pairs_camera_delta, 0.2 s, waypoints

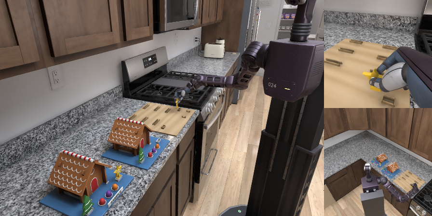R 101 -41 1422, -30 93 -20, -90 -21 38, 0, tips 13 33 104, 13 48 105, 6 38 53, -8 34 48, -18 34 43. Base. Camera 1544, -1 -91 -41

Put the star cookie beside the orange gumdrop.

position x=-23 y=+22 z=-48 rotation rx=+3.3 ry=+0.6 rz=+3.0 grip=+1 thumb thumb_x=+2 thumb_y=+12 thumb_z=-4 index index_x=+2 index_y=-11 index_z=-4 middle middle_x=+0 middle_y=-1 middle_z=+0 ring ring_x=-1 ring_y=+1 ring_z=-1 little little_x=+0 little_y=+0 little_z=+0 | base forward=+0 left=+0 turn_left=+0.0
